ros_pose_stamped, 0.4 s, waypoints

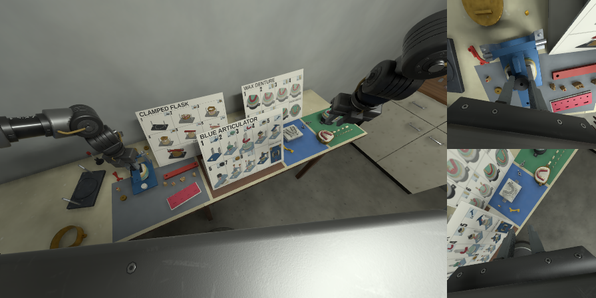R 463 -435 342, 32 -14 -94, -40 -91 0, 26. L 475 377 116, 0 0 -100, -8 -100 0, 29. Base. Camera 120 -7 725, 56 -5 -83, -9 -100 0
right_pose: {position: {x: 0.4635, y: -0.4345, z: 0.3422}, orientation: {x: 0.963, y: -0.203, z: 0.173, w: 0.034}}
right_gripper: {position: 0.0263}
left_pose: {position: {x: 0.4751, y: 0.3767, z: 0.1163}, orientation: {x: -0.999, y: 0.042, z: 0.001, w: 0.002}}
left_gripper: {position: 0.0290}
base: {forward: 0.0000, left: 0.0000, turn_left: 0.000}

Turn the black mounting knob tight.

right_pose: {position: {x: 0.4636, y: -0.4343, z: 0.3414}, orientation: {x: 0.963, y: -0.203, z: 0.173, w: 0.034}}
left_pose: {position: {x: 0.4751, y: 0.3765, z: 0.1147}, orientation: {x: -0.966, y: 0.258, z: 0.000, w: 0.001}}
left_gripper: {position: 0.0444}
base: {forward: 0.0001, left: 0.0000, turn_left: 0.000}
